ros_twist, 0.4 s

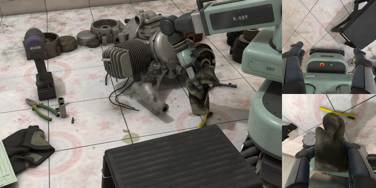R 85 -451 187, 4 56 -83, -95 -22 -20, 10, tips 0 -13 143, 12 11 145, -12 16 145. L 529 -7 525, 0 0 -100, 0 -100 0, 126, tips 0 75 145, 12 -74 147, -12 -74 147. Camera 1155 -11 895, -70 -46 -54, -53 85 -3

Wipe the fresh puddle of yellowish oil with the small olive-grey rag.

right_twist: {linear: {x: -0.104, y: 0.105, z: -0.072}, angular: {x: 0.24, y: 0.53, z: -0.24}}
right_gripper: {position: 0.000}
right_thumb: {thumb_x: 0.000, thumb_y: 0.000, thumb_z: 0.000}
right_index: {index_x: 0.000, index_y: 0.000, index_z: 0.000}
right_middle: {middle_x: 0.000, middle_y: 0.000, middle_z: 0.000}
left_twist: {linear: {x: 0.000, y: 0.000, z: 0.000}, angular: {x: 0.00, y: 0.00, z: 0.00}}
left_gripper: {position: 0.126}
left_thumb: {thumb_x: 0.000, thumb_y: 0.000, thumb_z: 0.000}
left_index: {index_x: 0.000, index_y: 0.000, index_z: 0.000}
left_middle: {middle_x: 0.000, middle_y: 0.000, middle_z: 0.000}
